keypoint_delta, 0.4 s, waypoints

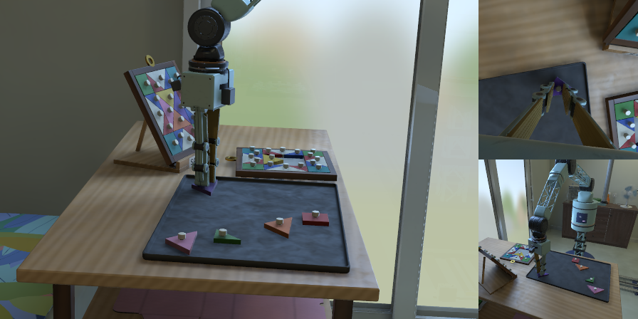R -58 492 1782, 0 100 0, 38 0 93, 25. Camera 1293, 1 25 97, 100 -4 0

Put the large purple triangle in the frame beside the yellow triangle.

R501502500498500500498500500
